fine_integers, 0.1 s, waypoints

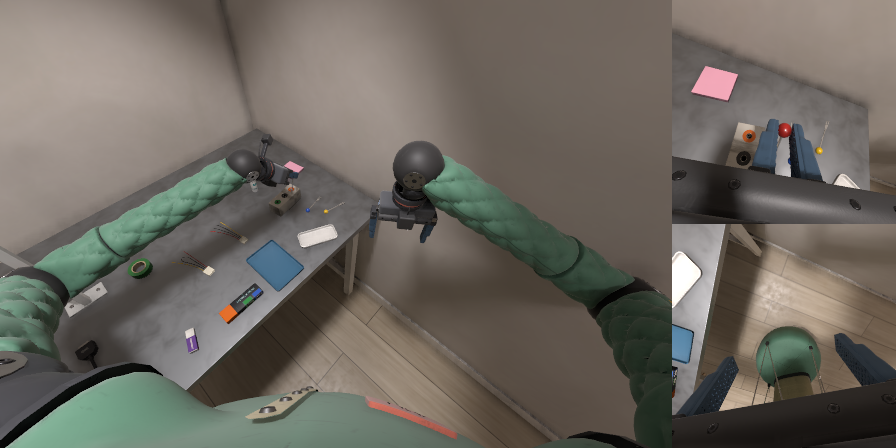R 536 -86 230, 0 0 -100, 0 -100 0, 110. L 796 241 157, 65 -38 -65, -46 -89 6, 14. Camera 137 12 759, 61 8 -79, 13 -99 0
53644,-8578,22963,31396,0,-21,11000,79555,24133,15673,25823,-5955,11605,1430

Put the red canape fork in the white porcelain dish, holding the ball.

53591,-8571,22982,31410,-1,-3,11000,76655,20925,13940,27165,-8621,8457,0
